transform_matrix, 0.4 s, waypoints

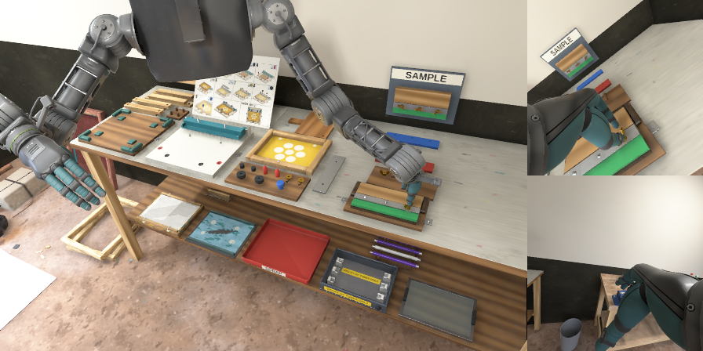R 630 -201 429, 9 51 -86, 84 43 34, 96, tips 15 -12 123, 21 106 124, 4 106 125, -13 107 122. L 430 570 72, 2 0 -100, 79 -61 2, 4, tips 15 -33 125, 16 -60 125, 6 -43 75, -10 -40 66. Base. Camera 1230 104 869, -79 3 -62, 11 99 -9
right matrix: -0.543 0.835 0.087 0.630 0.745 0.431 0.510 -0.201 0.388 0.341 -0.856 0.429; gripper: 0.096; thumb: 0.015 -0.012 0.123; index: 0.021 0.106 0.124; middle: 0.004 0.106 0.125; ring: -0.013 0.107 0.122
left matrix: 0.609 0.793 0.018 0.430 0.793 -0.609 -0.002 0.570 0.010 0.016 -1.000 0.072; gripper: 0.004; thumb: 0.015 -0.033 0.125; index: 0.016 -0.060 0.125; middle: 0.006 -0.043 0.075; ring: -0.010 -0.040 0.066
base: 0.000 0.000 0.000

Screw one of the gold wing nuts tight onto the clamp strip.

right matrix: -0.543 0.835 0.086 0.630 0.744 0.431 0.510 -0.201 0.389 0.341 -0.856 0.429
left matrix: 0.410 0.912 0.009 0.430 0.912 -0.410 0.006 0.570 0.010 0.006 -1.000 0.057; index: 0.016 -0.060 0.126
base: 0.000 0.001 -0.001
